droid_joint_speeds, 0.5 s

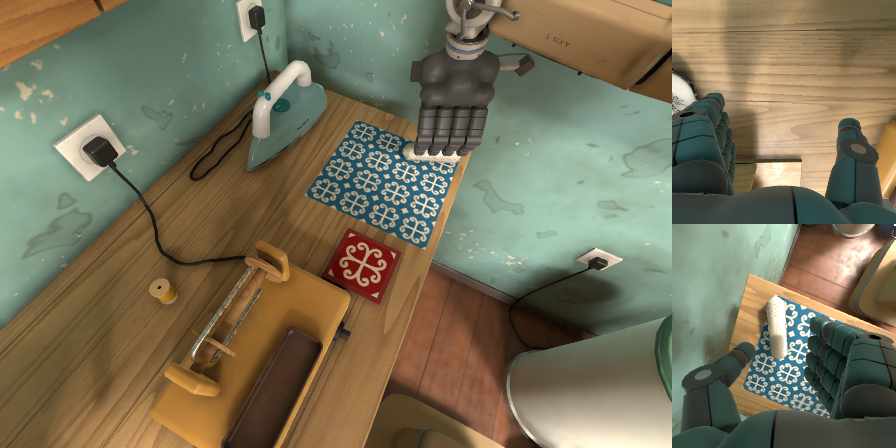R joints 17 48 68 -145 95 58, 443 -636 117, -11 -15 -98, -36 93 -11, 77, tips 0 -57 181, 43 46 184, 14 46 184, -14 46 184, -43 46 184. L joints 51 11 30 14 -79 92, 662 242 77, 1 0 -100, 0 -100 0, 156, tips 0 97 180, 43 -93 183, 14 -93 183, -14 -93 183, -43 -93 183. Torso joints 678. Camera 443 -73 558, 17 -48 -86, -89 -44 7

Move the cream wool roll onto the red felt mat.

[0.04, -0.01, -0.12, -0.04, -0.06, -0.11, 0.61, 0.000, 0.012, 0.000, 0.000, -0.001, 0.000, 0.000, -0.001, 0.000, 0.000, -0.001, 0.000, 0.000, -0.001, 0.000, 0.00, 0.00, 0.00, 0.00, 0.00, 0.00, 0.00, 0.000, 0.000, 0.000, 0.000, 0.000, 0.000, 0.000, 0.000, 0.000, 0.000, 0.000, 0.000, 0.000, 0.000, 0.000, 0.000]
